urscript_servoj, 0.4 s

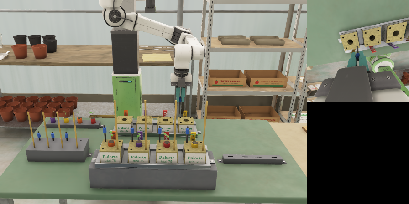R joints -105 72 93 100 -72 -91 4, 609 343 174, 0 0 -100, 1 -100 0, 12. Torso joints 583. Base. Camera 1903 263 738, -91 -3 -41, -4 100 0
servoj([-1.8246, 1.2501, 1.6159, 1.7493, -1.2514, -1.5809, 0.0653])
rq_move(223)
set_torso([0.583])
set_base([0.000, 0.000, 0.0000])

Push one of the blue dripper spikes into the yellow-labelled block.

servoj([-1.8314, 1.2446, 1.6459, 1.7307, -1.2367, -1.5478, 0.0798])
rq_move(233)
set_base([0.000, 0.000, 0.0001])
